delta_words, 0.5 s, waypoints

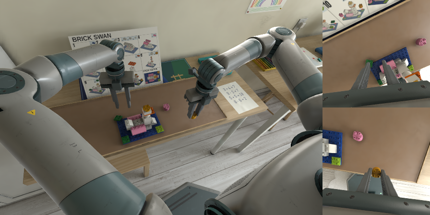R 204 638 450, 0 100 0, 93 0 38, 30. L -121 618 468, 7 99 -11, 99 -7 8, 41. Camera 713, 7 80 60, 100 -8 0

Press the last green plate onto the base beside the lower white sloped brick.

R right 0 tipaway 0 close 10 L left 32 down 34 near 18 tipnear 7 cw 17 tipright 5
